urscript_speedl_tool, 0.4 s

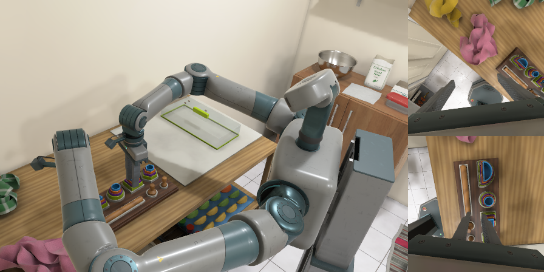R -151 911 984, -1 100 0, -57 0 82, 33. L -239 797 679, 1 100 0, -13 0 99, 128. Base. Camera 1023, 6 58 81, 99 -11 0

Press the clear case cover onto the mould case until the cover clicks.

speedl(in_tool([-0.202, 0.135, -0.025, -0.01, -0.01, 0.54]), a=5) # right
rq_move(190) # right
speedl(in_tool([0.000, 0.000, 0.000, 0.00, 0.00, 0.00]), a=5) # left
rq_move(0) # left
set_base([0.000, 0.000, 0.000])
